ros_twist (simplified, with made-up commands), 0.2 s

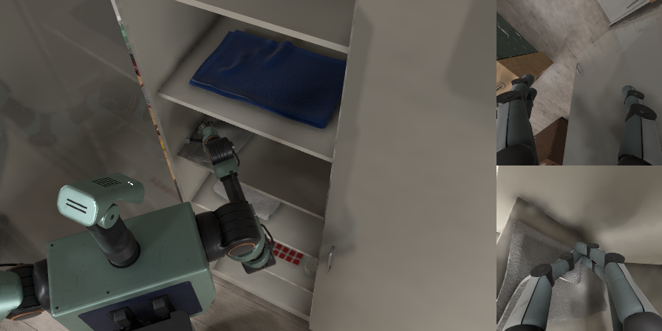R 606 -253 389, 81 8 -58, 58 -28 77, 0, tips 0 -5 146, 12 1 147, -12 9 147. L 314 327 594, 0 0 -100, 0 -100 0, 126, tips 0 75 145, 12 -74 147, -12 -74 147. Camera -436 -177 1691, 55 -11 -83, -29 -96 -6

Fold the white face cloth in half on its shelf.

right_twist: {linear: {x: -0.022, y: 0.047, z: -0.033}, angular: {x: -0.15, y: -0.02, z: 0.24}}
right_gripper: {position: 0.000}
right_thumb: {thumb_x: 0.000, thumb_y: 0.000, thumb_z: 0.000}
right_index: {index_x: 0.000, index_y: 0.000, index_z: 0.000}
right_middle: {middle_x: 0.000, middle_y: 0.000, middle_z: 0.000}
left_twist: {linear: {x: 0.000, y: 0.000, z: 0.000}, angular: {x: 0.00, y: 0.00, z: 0.00}}
left_gripper: {position: 0.126}
left_thumb: {thumb_x: 0.000, thumb_y: 0.000, thumb_z: 0.000}
left_index: {index_x: 0.000, index_y: 0.000, index_z: 0.000}
left_middle: {middle_x: 0.000, middle_y: 0.000, middle_z: 0.000}
